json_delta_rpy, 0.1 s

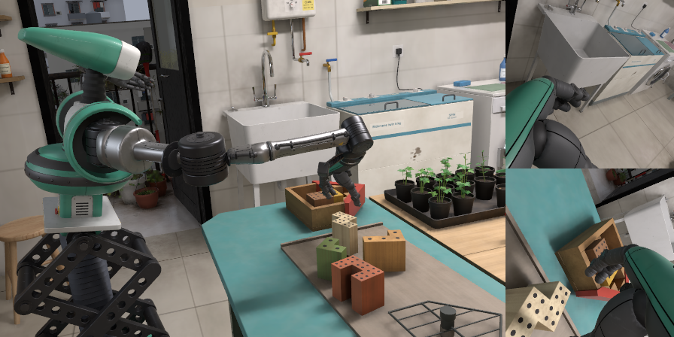R 578 -443 913, 37 8 -93, -18 98 1, 74, tips 15 2 124, 24 91 126, 6 91 126, -10 40 66, -21 39 60. L 323 485 1175, 76 -47 -45, -50 -87 7, 96, tips 15 12 123, 21 -106 124, 4 -106 125, -13 -107 122, -28 -104 102. Base. Camera -53 -1352 1324, 38 88 -28, 90 -42 -8

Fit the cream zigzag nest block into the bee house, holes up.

{"right": {"position": {"x": -0.1, "y": -0.1, "z": -3.3}}}
